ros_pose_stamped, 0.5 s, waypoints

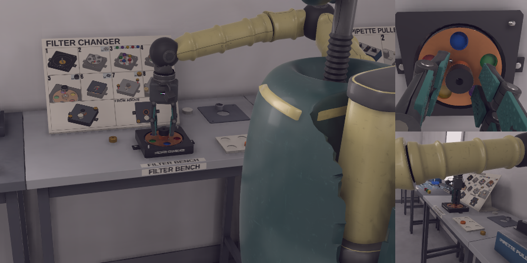R 655 38 61, 0 0 -100, 53 85 0, 39. Base. Camera -641 756 717, 76 -50 -41, -53 -85 4
pose: {position: {x: 0.6548, y: 0.0379, z: 0.0610}, orientation: {x: -0.277, y: -0.961, z: 0.000, w: 0.000}}
gripper: {position: 0.0393}
base: {forward: 0.0000, left: 0.0000, turn_left: 0.000}

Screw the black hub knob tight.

pose: {position: {x: 0.6549, y: 0.0373, z: 0.0602}, orientation: {x: 0.053, y: -0.999, z: 0.000, w: 0.000}}
gripper: {position: 0.0263}
